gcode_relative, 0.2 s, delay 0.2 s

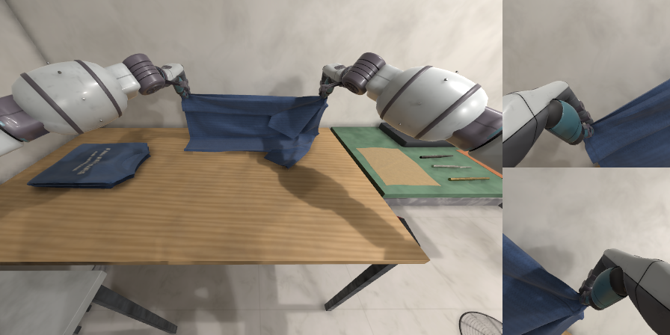R 1025 -316 253, 59 -10 -80, 81 7 59, 0, tips 20 47 154, 30 61 154, 6 61 155. L 1026 285 254, 59 -1 -80, -80 0 -59, 0, tips 23 -46 153, 30 -64 155, 6 -60 153. Base. Head 0 40. Camera 259 0 471, 77 0 -64, 0 -100 0

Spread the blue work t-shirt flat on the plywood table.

T1 G91 G1 X-12.0 Y0.1 Z-9.7 A0.0 B-0.5 C0.2 S0.0
T2 G91 G1 X-11.5 Y0.1 Z-9.8 A0.0 B-0.5 C0.1 S0.0
